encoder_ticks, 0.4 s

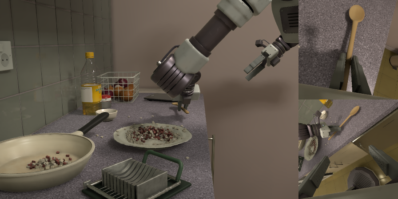R joints 36 61 -46 134 -52 -18 -72, 429 -125 178, 37 64 -67, 58 -72 -37, 104. L joints 29 33 -44 100 -42 -48 -110, 567 119 27, 57 -28 -77, -43 -90 1, 15. Torso joints 893. Camera -456 853 318, 86 -48 -19, -49 -87 -1
2457,2742,1530,3572,1462,1849,1226,104,2372,2427,1542,3189,1574,1500,801,15,893

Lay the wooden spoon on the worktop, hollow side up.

2456,2742,1530,3571,1462,1849,1226,104,2353,2426,1517,3163,1658,1516,735,0,893
